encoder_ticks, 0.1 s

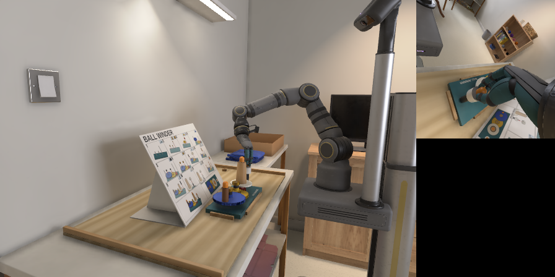R joints 38 30 66 101 10 70 -99, 379 185 127, 0 0 -100, -51 86 0, 9, tips 13 28 104, 20 51 106, 5 49 105. Torso joints 439. Base. Camera 68 1223 391, 42 -90 -15, -91 -42 1
2485,2394,2803,3194,2160,2845,921,9,13,28,104,20,51,106,5,49,105,439,0,0,2048

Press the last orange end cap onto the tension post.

2482,2397,2800,3194,2158,2843,921,0,15,45,99,18,40,102,4,42,102,439,0,0,2048
